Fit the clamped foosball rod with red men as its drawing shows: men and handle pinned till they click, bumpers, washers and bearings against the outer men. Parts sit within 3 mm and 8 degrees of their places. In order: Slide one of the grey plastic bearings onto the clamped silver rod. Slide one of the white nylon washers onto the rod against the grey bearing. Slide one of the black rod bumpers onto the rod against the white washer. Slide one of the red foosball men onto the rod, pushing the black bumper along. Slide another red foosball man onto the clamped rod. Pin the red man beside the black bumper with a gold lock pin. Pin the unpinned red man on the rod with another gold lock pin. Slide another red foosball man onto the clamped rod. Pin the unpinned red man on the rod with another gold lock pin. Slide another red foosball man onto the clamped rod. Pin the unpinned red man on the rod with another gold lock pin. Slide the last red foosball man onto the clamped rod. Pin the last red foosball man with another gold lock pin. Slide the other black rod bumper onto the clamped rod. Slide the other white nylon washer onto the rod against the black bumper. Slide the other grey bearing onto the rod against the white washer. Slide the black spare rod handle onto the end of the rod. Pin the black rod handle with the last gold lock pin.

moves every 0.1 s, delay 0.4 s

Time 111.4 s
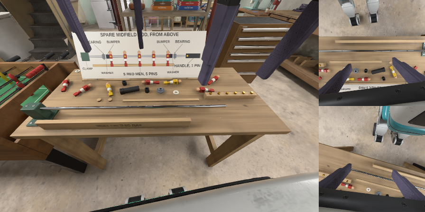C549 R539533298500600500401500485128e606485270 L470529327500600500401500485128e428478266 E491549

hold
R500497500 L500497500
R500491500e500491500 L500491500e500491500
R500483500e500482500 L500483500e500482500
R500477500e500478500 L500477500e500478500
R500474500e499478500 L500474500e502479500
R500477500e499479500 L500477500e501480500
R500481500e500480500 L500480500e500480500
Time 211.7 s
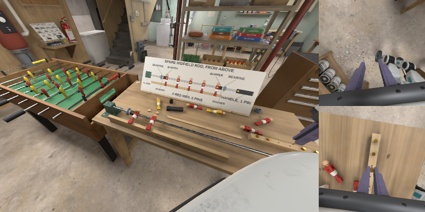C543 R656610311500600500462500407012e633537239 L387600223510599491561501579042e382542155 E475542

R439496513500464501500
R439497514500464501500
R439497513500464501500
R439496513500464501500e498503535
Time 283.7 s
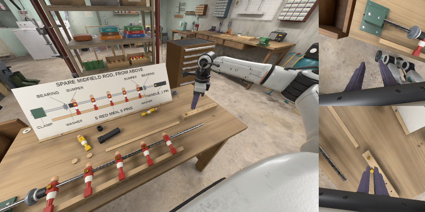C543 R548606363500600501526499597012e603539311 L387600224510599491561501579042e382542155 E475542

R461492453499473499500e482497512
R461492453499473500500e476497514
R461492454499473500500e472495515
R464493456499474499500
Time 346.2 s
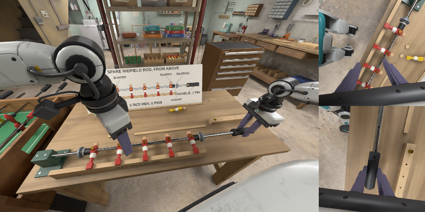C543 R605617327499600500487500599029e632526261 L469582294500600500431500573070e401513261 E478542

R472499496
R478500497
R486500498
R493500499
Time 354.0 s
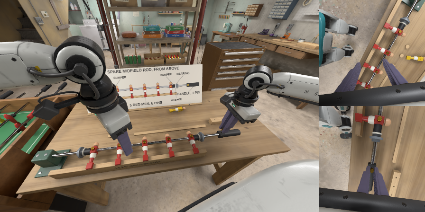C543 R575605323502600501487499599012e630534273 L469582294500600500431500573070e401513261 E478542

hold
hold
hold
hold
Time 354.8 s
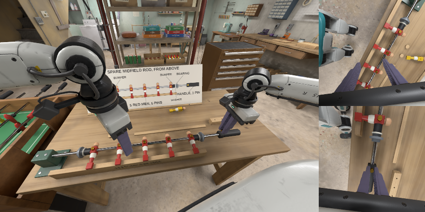C543 R575607323502600501487499599012e630534273 L469582294500600500431500573070e401513261 E478542

R500507500
R500510500
R500512500
R500514500
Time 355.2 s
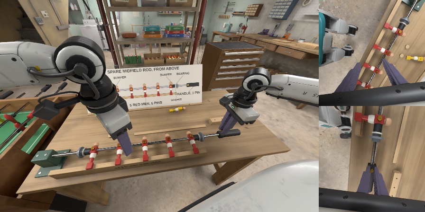C543 R575607323502600501487499599012e630534273 L469582294500600500431500573070e401513261 E478542

R500514500
R500511500
R500511500
R500511500499500499500
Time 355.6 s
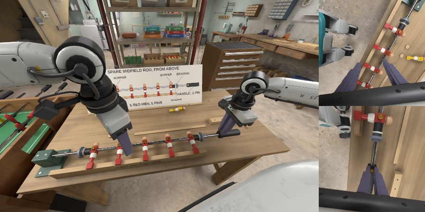C542 R575610324503600501487499599012e630534273 L469582294500600500431500573070e401513262 E478542

hold
hold
R500506500
R500502500500500500518
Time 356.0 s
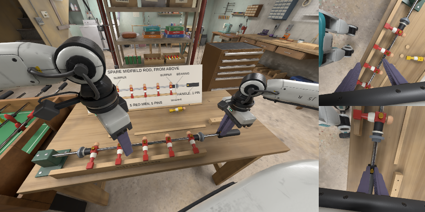C542 R575611324503600501487499599012e630535274 L469582294500600500431500573070e402513262 E478542

hold
R500501500
hold
hold
hold
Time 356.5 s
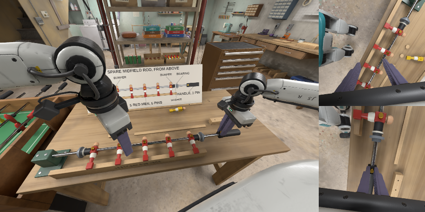C543 R575611323503600501487499599012e629535273 L469582294500600500431500573070e401513261 E478542

R500498500
R500490500
R500482500500500500540
R499485500499500502500
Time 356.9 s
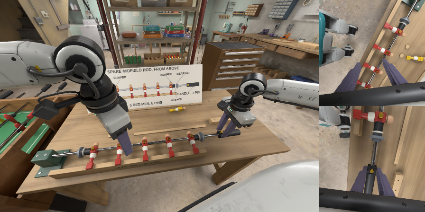C543 R575611323503600501487499599030e629535273 L469582294500600500431500573070e401513261 E478542

R499493500499500503500
hold
R500499501
hold
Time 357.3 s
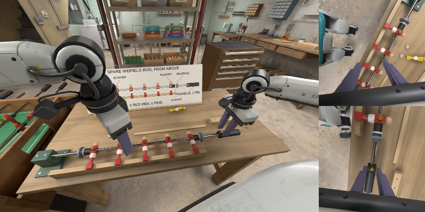C543 R575607323503600501487499599030e630534273 L469582294500600500431500573070e401513261 E478542

R500500500
hold
hold
R500488499
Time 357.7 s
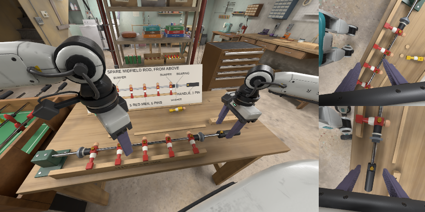C543 R575605323500600500487500599070e630534272 L469582294500600500431500573070e401513261 E478542

R500475499
R500467500
R500464500499500500500
R500465500
R500469500
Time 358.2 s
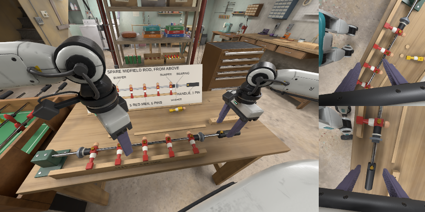C543 R575601323500600500487500599070e630533272 L469582294500600500431500573070e401513261 E478542

R500477500
R500485500
R500493500
hold
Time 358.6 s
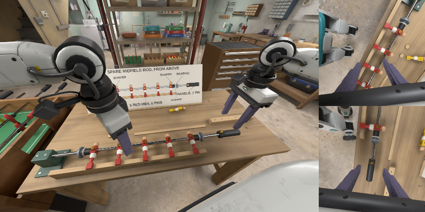C543 R575587323500600500487500599070e630534273 L469582294500600500431500573070e401513261 E478542

hold
hold
hold
hold
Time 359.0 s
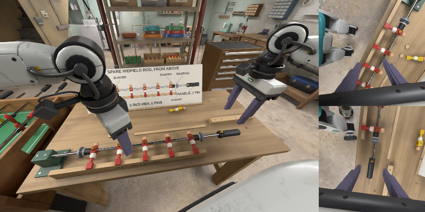C543 R575580323500600500487500599070e629535276 L469582294500600500431500573070e401513261 E478542

hold
hold
hold
hold
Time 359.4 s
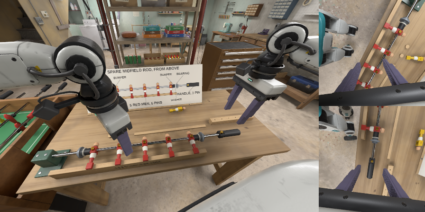C543 R575580323500600500487500599070e629535276 L469582294500600500431500573070e401513261 E478542

hold
hold
hold
hold
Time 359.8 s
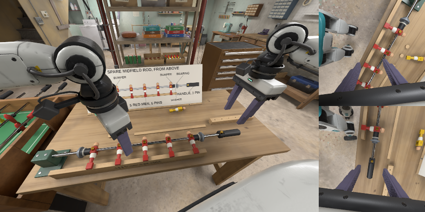C543 R575580323500600500487500599070e629535276 L469582294500600500431500573070e401513261 E478542

done
